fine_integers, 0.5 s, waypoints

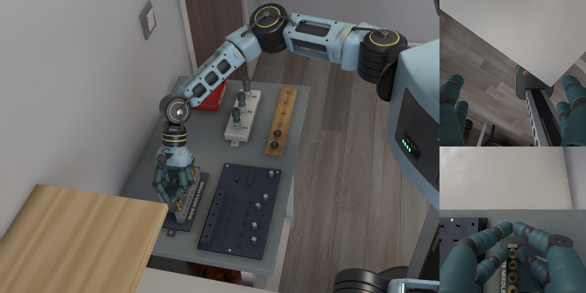R 582 -306 117, 33 47 -82, 82 -57 0, 0, tips 19 -6 130, 19 7 130, -19 12 131, -19 -12 131. L 443 260 285, 0 0 -100, 0 -100 0, 112, tips 19 66 131, 19 -66 131, -19 -66 131, -19 66 131. Base. Camera 628 460 1072, -16 -66 -73, -93 35 -11
58246,-30604,11691,-24462,-12770,-7690,0,1855,-647,13029,1857,663,13037,-1857,1163,13143,-1857,-1196,13137,44268,25993,28510,31412,15,-32,11170,1857,6610,13105,1857,-6608,13104,-1857,-6608,13104,-1857,6613,13102,0,0,0

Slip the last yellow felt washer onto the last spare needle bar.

58278,-30609,11929,-24463,-12766,-7686,1423,1855,-1691,13137,1857,1674,13132,-1857,1676,13144,-1857,-1701,13136,44264,25993,28512,31407,22,-14,11170,1857,6610,13105,1857,-6608,13104,-1857,-6608,13104,-1857,6613,13102,-5,4,-2
